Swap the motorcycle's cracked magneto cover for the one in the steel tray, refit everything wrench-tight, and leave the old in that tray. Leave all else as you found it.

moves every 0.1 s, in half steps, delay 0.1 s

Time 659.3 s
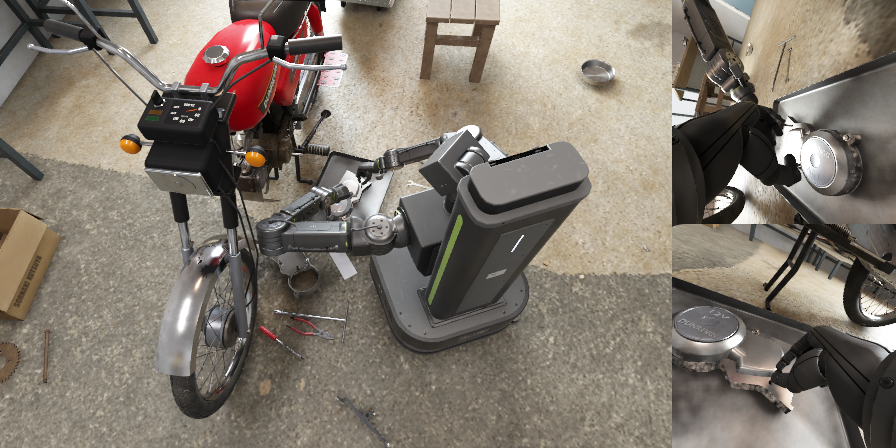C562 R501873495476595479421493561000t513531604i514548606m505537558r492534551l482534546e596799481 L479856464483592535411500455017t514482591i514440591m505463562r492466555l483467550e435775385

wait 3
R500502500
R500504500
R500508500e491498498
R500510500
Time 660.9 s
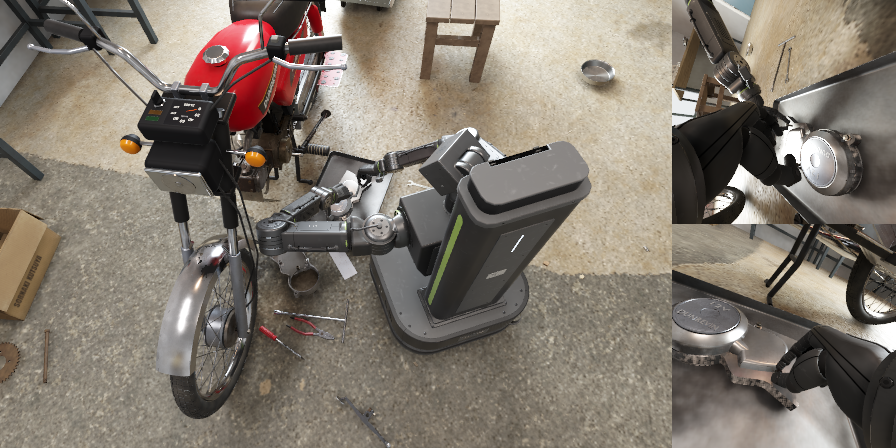C562 R501877495476595479421493561000t513531604i514548606m505537558r492534551l482534546e594801479 L479856464483592535411500455017t514482591i514440591m505463562r492466555l483467550e435775385

Rt499500500i500499500
Rt500499500i500501500
Rt500498500i500502500
Rt501498500i500503500
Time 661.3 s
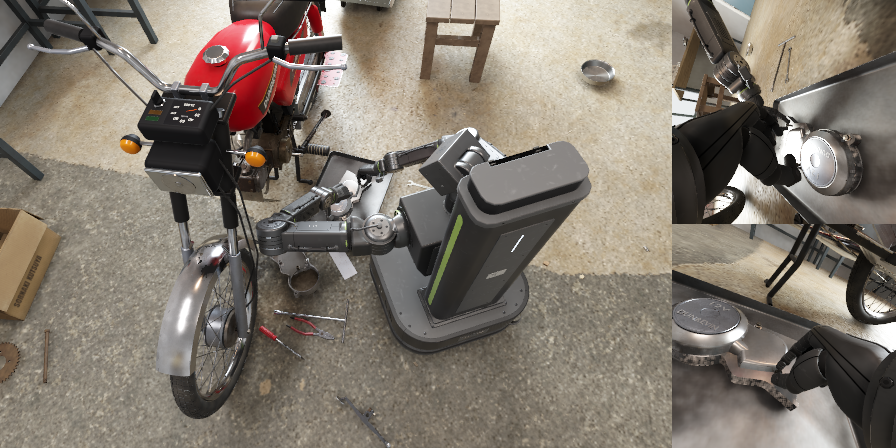C562 R501877495476595479421493561001t512529605i514549606m505537557r492534551l482534546e594801479 L479856464483592535411500455017t514482591i514440591m505463562r492466555l483467550e435775385

Rt501497500i500503500
R500498500t500498500i499503500m500500502r500500502l500500501
Rm500499503
Ri499501500r500499502l500500501
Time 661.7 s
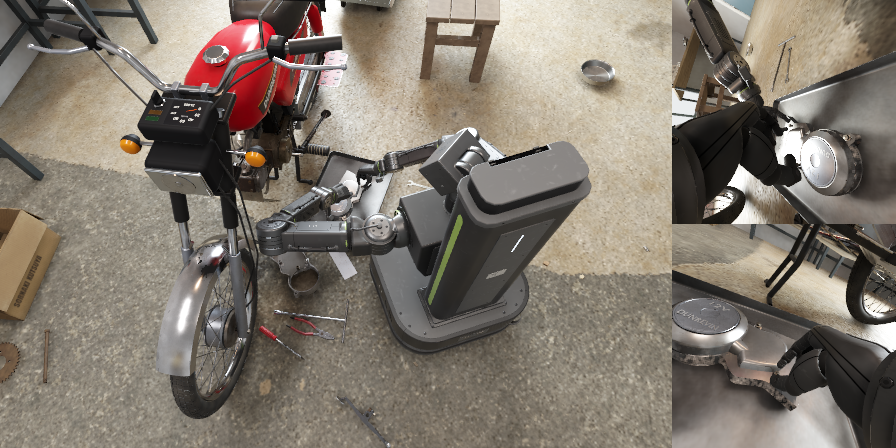C562 R501877495476595479421493561005t513527604i513552606m505537558r492534552l482534547e594801479 L479856464483592535411500455017t514482591i514440591m505463562r492466555l483467550e435775385

Rm500500502r500500502l500500501
Rm500500502l500500501
Rr500500502l500500501
R500496500m500500501l500500501
R500492500
R500484500l500499502
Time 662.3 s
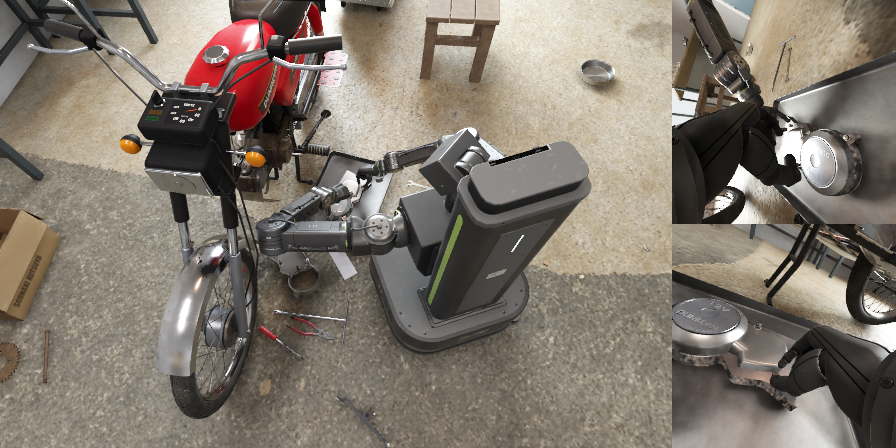C562 R501877495476595479421493561005t513527604i513553606m505536562r492534555l482534548e594801479 L479856464483592535411500455017t514482591i514440591m505463562r492466555l483467550e435775385

R500478500
R501466498
R501454498
R501442498
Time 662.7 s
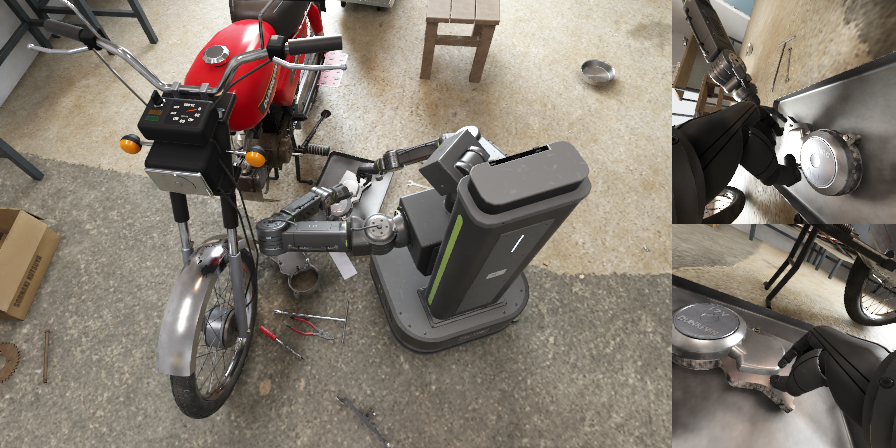C562 R501874495476595479421493561005t513527604i513553606m505536562r492534556l482533550e595799480 L479856464483592535411500455017t514482591i514440591m505463562r492466555l483467550e435775385

R500434500
R500438500
R500448500
R500464500
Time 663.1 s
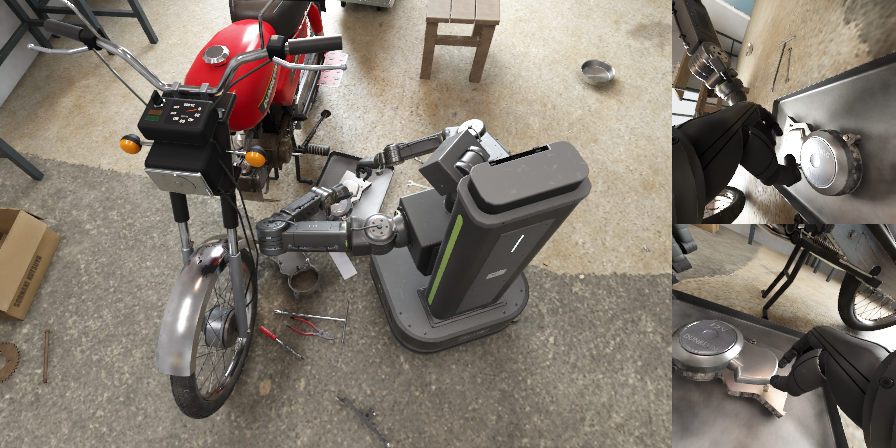C562 R501865495476595479421493561005t513527604i513553606m505536562r492534556l482533550e598794483 L479856464483592535411500455017t514482591i514440591m505463562r492466555l483467550e435775385

hold
hold
hold
hold
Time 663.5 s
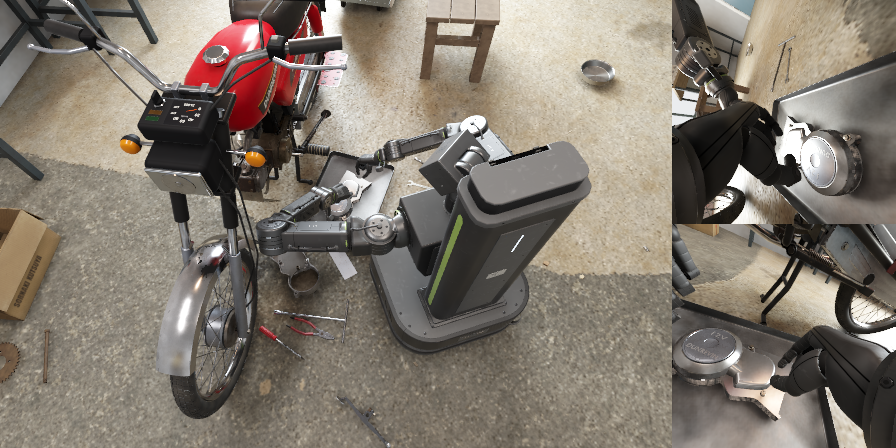C562 R501860495476595479421493561005t513527604i513553606m505536562r492534556l482533550e599791484 L479856464483592535411500455017t514482591i514440591m505463562r492466555l483467550e435775385

R503498500 L503498500
R503498500500502500500e499494502 B500500501
R504498501 L504498501500502500500 B500500502
R505498504 L505500504 B500499503
R507500504500502500500 L503500505 B500499504
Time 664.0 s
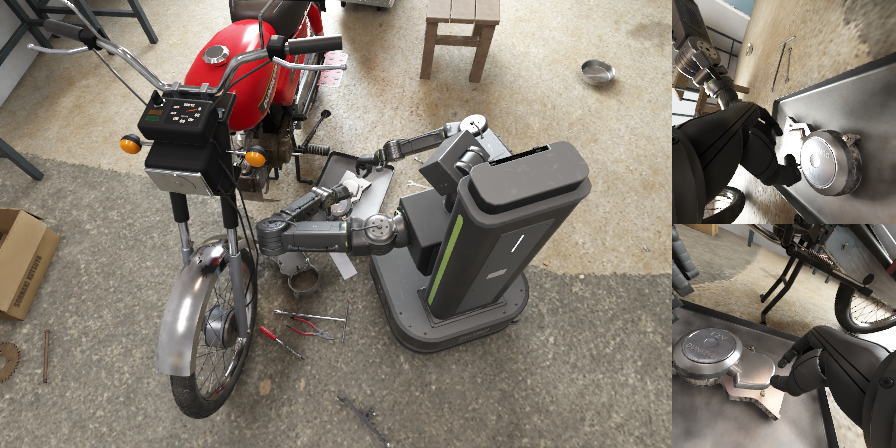C562 R501860495476595479421493561005t513527604i513553606m505536562r492534556l482533550e599790484 L479856464483592535411500455017t514482591i514440591m505463562r492466555l483467550e435775385

R509500505 L505498507500502500500 B500499505
R509500505500502500500 L506498508 B500499506
R510498506500504500500 L508498509500504500500 B500499507
R513498506 L509498511 B500499508
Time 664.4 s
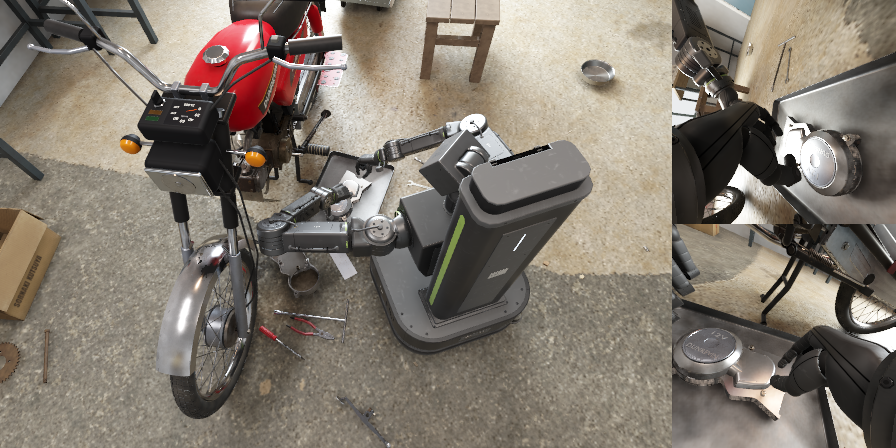C562 R501860495476595479421494561005t513527604i513553606m505536562r492534556l482533550e599790485 L479856464483592535411500455017t514482591i514440591m505463562r492466555l483467550e435775385

R516498509500504500500 L511498512502506501500 B500499509
R516498509500504500500 L512498513 B500499509
R518498510500506500500 L512498513500506500500 B500498510
R519498511500506500500 L514498515500506500500 B500498512
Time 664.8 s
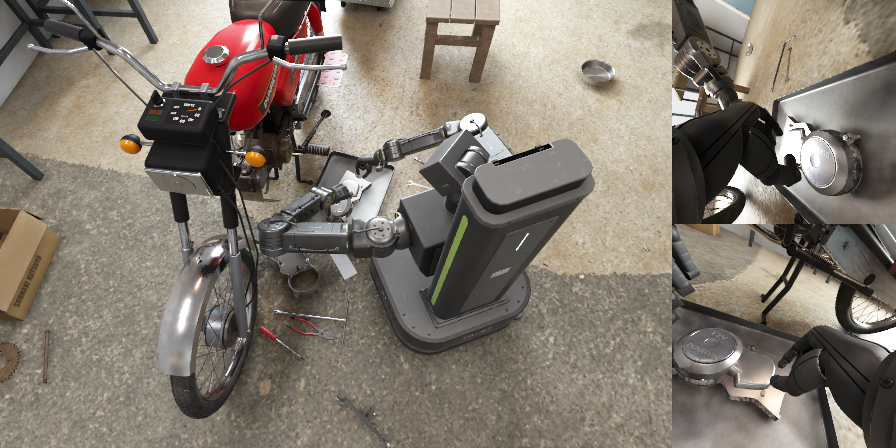C562 R501860495476595479421494561005t513527604i513553606m505536562r492534556l482533550e599791486 L479856464483592535411500455017t514482591i514440591m505463562r492466555l483467550e436775385

R521498513500506500500 L514498518500506500500 B500498513
R522498514500506500500 L515500519500506500500 B500498513
R525500514500508500500 L515500519500506500500 B499498514
R527500515500508500500 L517498520500508500500 B499498515
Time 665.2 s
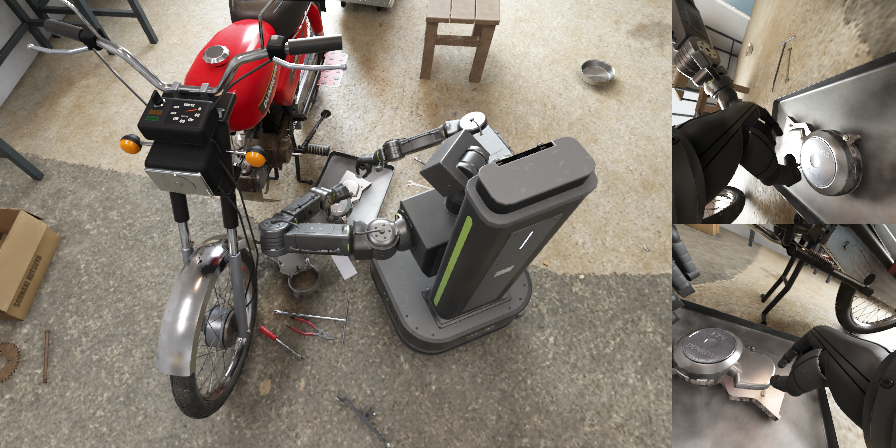C562 R501860495476595479421494561005t513527604i513553606m505536562r492534556l482533550e599791488 L479856464483592535411500455017t514482591i514440591m505463562r492466555l483467550e437775384

R527498515500508500500 L518498521502508501500 B500498516
R528498517500508500500 L519498524500508500500 B500497517
R528500517500508500500 L521498524500508500500 B500497518
R532500518500510500500 L520498526500510500500 B500497518
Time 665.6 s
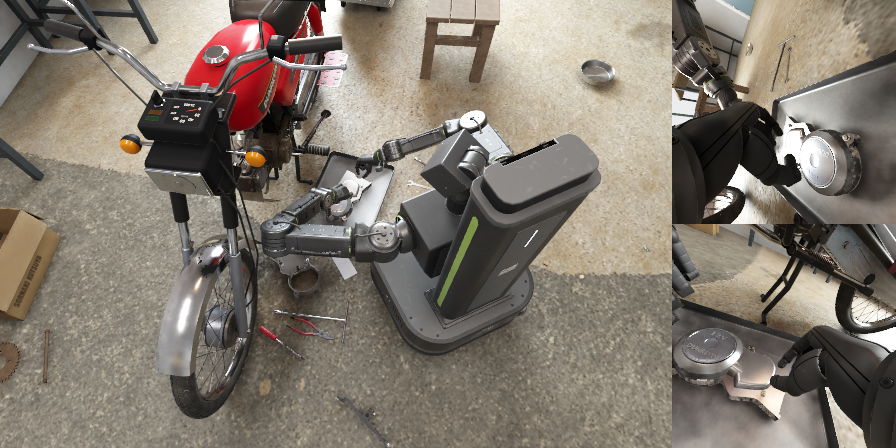C562 R501860495476595479421494561005t513527604i513553606m505536562r492534556l482533550e600792490 L479856464483592535411500455017t514482591i514440591m505463562r492466555l483467550e438775384

R532500518500510500500 L520498526500510500500 B500497519
R534498519500510500500 L522498527502510501500 B500497520
R533496521502510501500e529498504 L523498528502510501500 B500497520
R535498520500510500500 L525500530500510500500 B500497521
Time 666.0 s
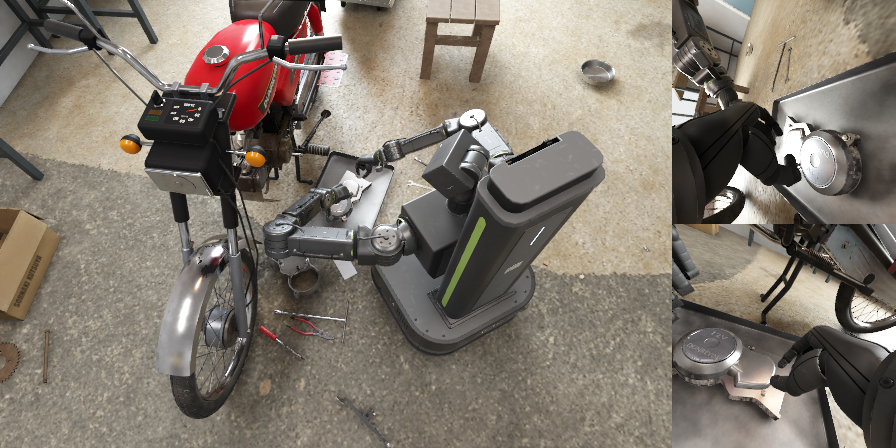C562 R501860495476595479421494561005t513527604i513553606m505536562r492534556l482533550e600793493 L479856464483592535411500455017t514482591i514440591m505463562r492466555l483467550e440775383

R537500522500510500500 L525498530500510500500 B500497522
R537500522500510500500 L525498530500510500500 B500496522
R538500523500510500500 L526498531500512500500 B500496522
R538498523500512500500 L528498532500512500500 B499496523
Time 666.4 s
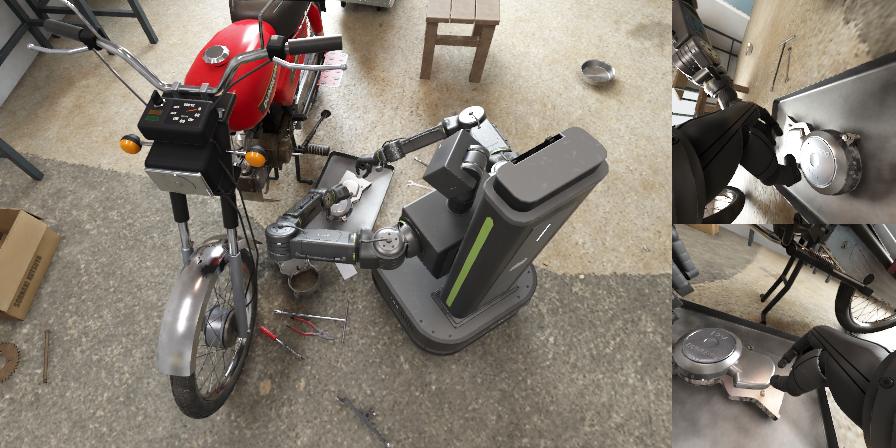C562 R501860495476595479421494561005t513527604i513553606m505536562r492534556l482533550e600793496 L479856464483592535411500455017t514482591i514440591m505463562r492466555l483467550e442776381

R541498523500512500500 L528498532500512500500e508504542 B499497524
R540498524500512500500 L529498533502512501500 B500497524
R541500523500512500500 L528498535502512501500 B500496525
R541500526500512500500 L528498535500512500500 B500496525
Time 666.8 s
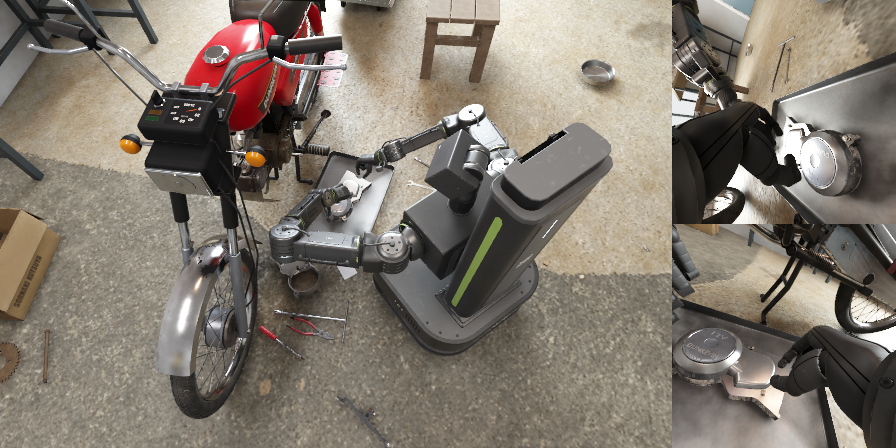C562 R501860495476595479421494561005t513527604i513553606m505536562r492534556l482533550e600793499 L479856464483592535411500455017t514482591i514440591m505463562r492466555l483467550e444777380

R544498525500512500500 L528498535500512500500 B500496525
R544498525500512500500 L531498535500512500500 B500496525
R544498525500512500500e540496503 L531500535500512500500 B500496526
R544500525500514500500e540496503 L529498536502514501500 B499496527
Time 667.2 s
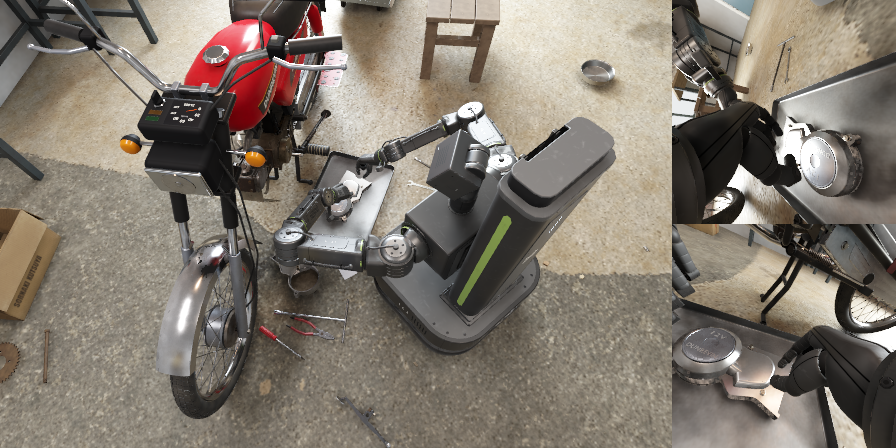C562 R501860495476595479421494561005t513527604i513553606m505536562r492534556l482533550e600794502 L479856464483592535411500455017t514482591i514440591m505463562r492466555l483467550e447779378

R544500525500514500500 L529500536500514500500 B500496527
R544500525500514500500 L529498536502514501500 B500496526
R546500527500512500500 L531498538500512500500 B500496526
R546500527500512500500 L531498538500512500500e511508539 B499496527
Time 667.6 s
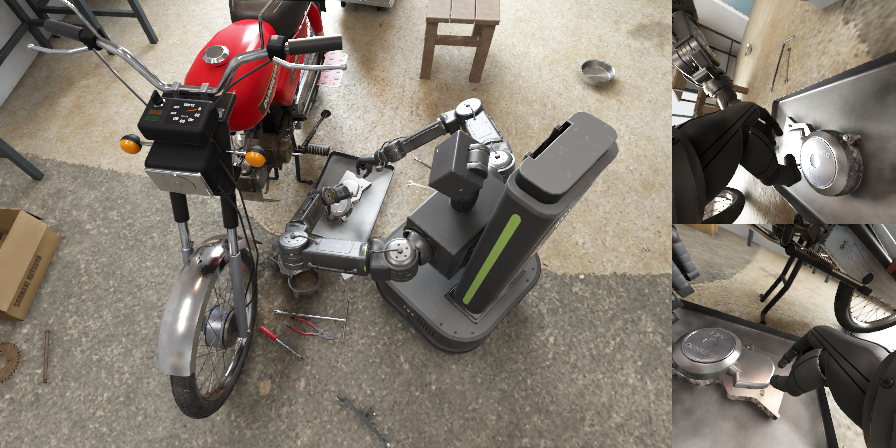C562 R501860495476595479421494562005t513527604i513553606m505536562r492534556l482533550e599793505 L479856464482592535410500456017t514482591i514440591m505463562r492466555l483467550e450781376

R546498527500514500500 L532498536500512500500e513508546 B500496527
R544498525500514500500 L529498536500514500500e513508543 B500496527
R544498525500514500500 L529498536502514501500 B500495526
R544500525500512500500 L531498538503514500500 B499495526
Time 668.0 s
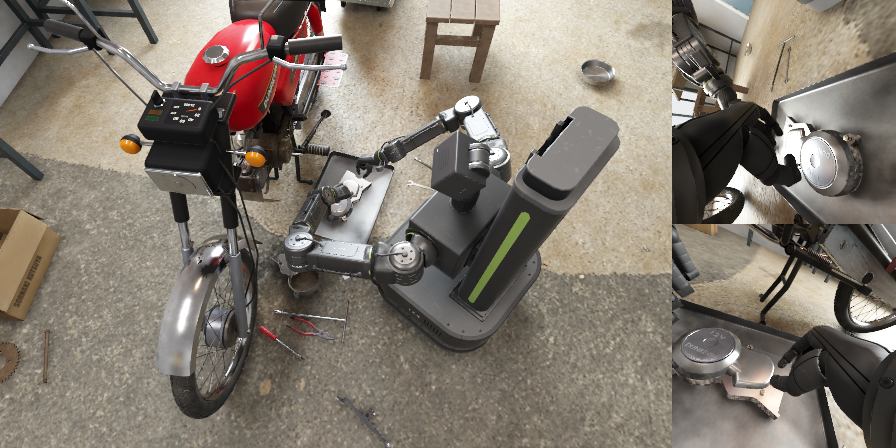C562 R501860495476595479422494562005t513527604i513553606m505536562r492534556l482533550e599793509 L479856464483592534410500456017t514482591i514440591m505463562r492466555l483467550e454783375

R546500527500512500500 L532498536502512501500 B500496526
R544498525500512500500 L531500535500512500500 B500496527
R544498525500514500500 L529500536500512500500 B500496527
R544498525500514500500 L529500536500514500500 B500496526
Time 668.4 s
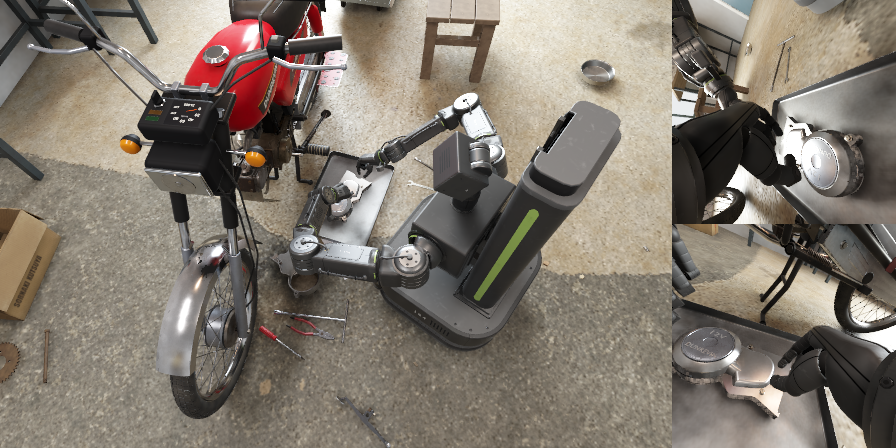C562 R502860495476595479421494561005t513527604i513553606m505536562r492534556l482533550e598793512 L479856464482592535410500455017t514482591i514440591m505463562r492466555l483467550e458785374

R544498525500514500500 L529498536501514498500 B500496525
R543500524500512500500 L529498533500512500500 B500496525
R543500524500512500500 L529498533500512500500e514508539 B499496525
R541498526500512500500 L529498533502512501500e513504540 B500496525
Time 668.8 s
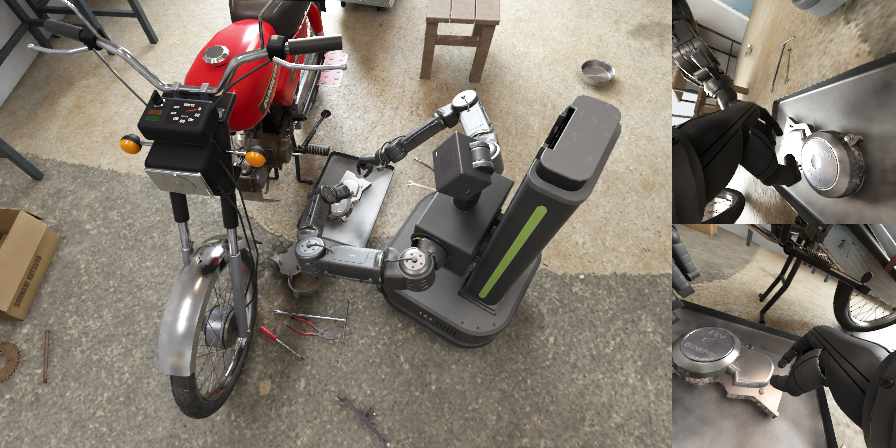C562 R502860496475595479422494562005t513527604i513553606m505536562r492534556l482533550e597792514 L480856465483592535410500456017t514482591i514440591m505463562r492466555l483467550e462788373

R543498524500512500500 L529498533502512501500e514508539 B500496524
R541500523501512498500 L526498534500512500500e514506539 B500497524
R540498521501512498500 L528498532500512500500 B499497523
R538500523501512498500 L526498531500512500500 B500497523
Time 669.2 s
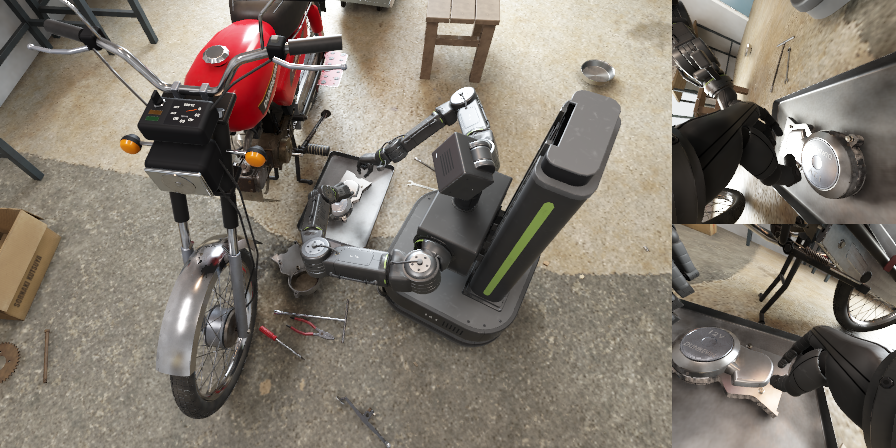C562 R502860496476595479422494562005t513527604i513553606m505536562r492534556l482533550e596791517 L480856465483592535410500456017t514482591i514440591m505463562r492466555l483467550e466788373

R537500522500510500500 L526500531500510500500 B500496522
R537500522500510500500 L525500530500510500500 B500496522
R535498520500510500500 L525498530503510500500 B500497521
R534498519500510500500 L523498528502510501500 B500497521
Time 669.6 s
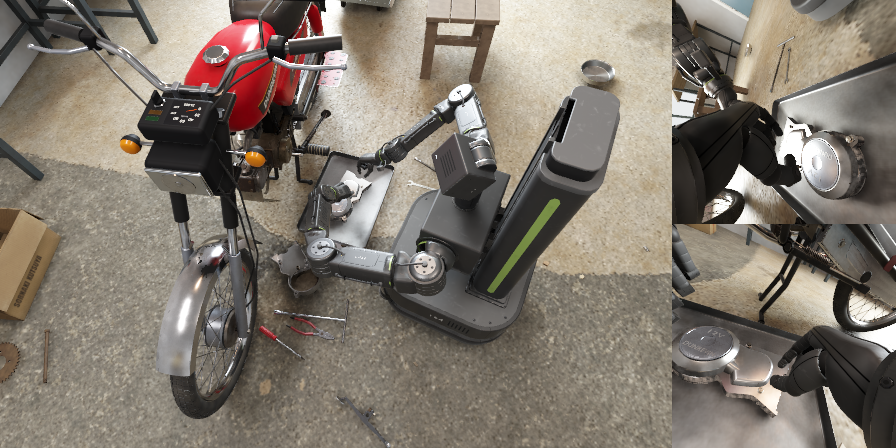C562 R502860496476595479422494562005t513527604i513553606m505536562r492534556l482533550e594789519 L480856465483592535410500456017t514482591i514440591m505463562r492466555l483467550e470790373

R534498519500510500500 L522498527502510501500 B500497520
R534498519500510500500 L522498527500510500500 B499497519
R532498518500510500500 L521498524500508500500 B500497518
R531498516500508500500 L521498524500508500500 B500497518
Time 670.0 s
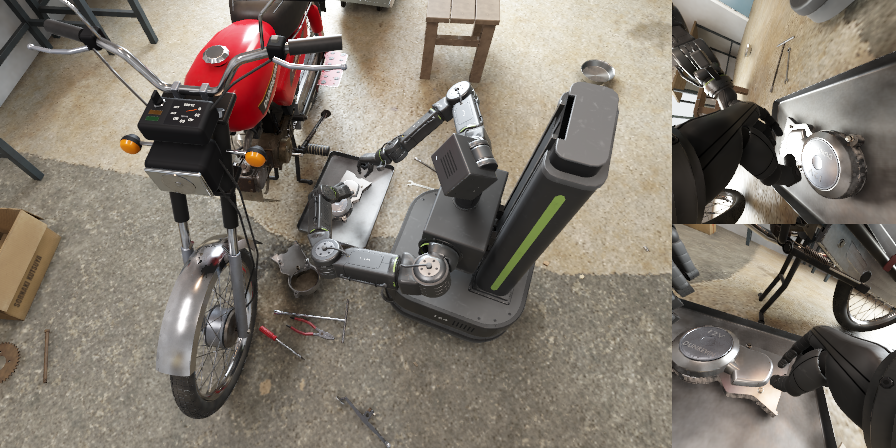C562 R502860496476595479422494562005t513527604i513553606m505536562r492534556l482533550e593788521 L480856465483592535410500456017t514482591i514440591m505463562r492466555l483467550e474791373

R528498517500508500500 L520500523500508500500 B500497517
R528498517500508500500 L520498523500508500500e511500530 B500498516
R527498515500508500500 L517498520500508500500 B500498515
R525500514500508500500 L517498520500508500500 B500498514
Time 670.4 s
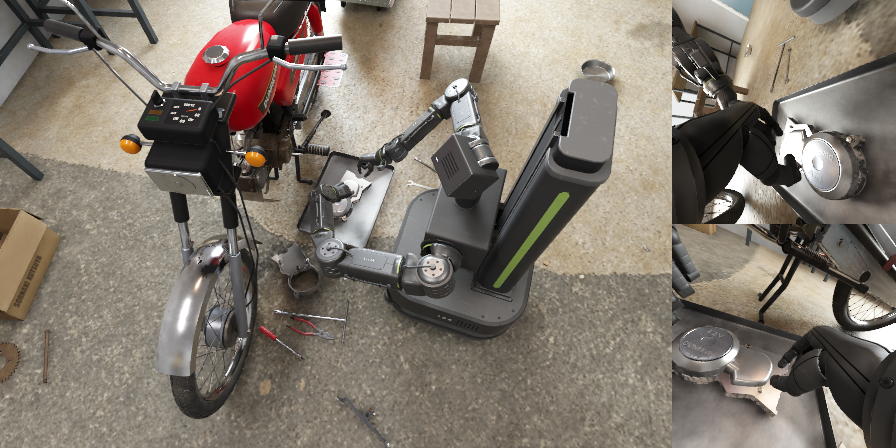C562 R502860496476595479422494562005t513527604i513553606m505536562r492534556l482533550e592786522 L480856465483592535410500456017t514482591i514440591m505463562r492466555l483467550e477792373

R524500513500506500500 L515498519500506500500 B499498513
R521498513500506500500 L515498519502506501500 B500498513
R519498511503506500500 L512498516502506501500 B500498512
R518498510501506498500 L512500513 B500498511
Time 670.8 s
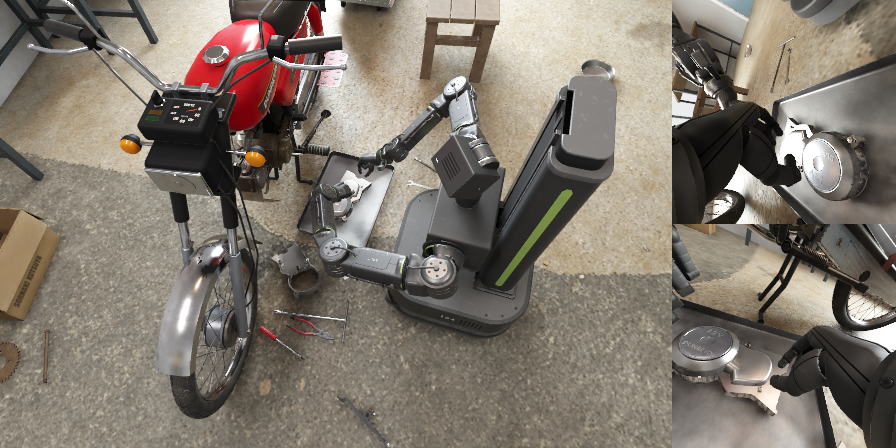C562 R503860496475595479422494562005t513527604i513553606m505536562r492534556l482533550e590784523 L480856465483592535410500456017t514482591i514440591m505463562r492466555l483467550e480792374

R518498510500506500500 L512498513500506500500 B500498510
R516498509 L511498512 B500499509
R515500508500504500500 L509498511500504500500 B500499508
R512498505 L508498509 B500499507
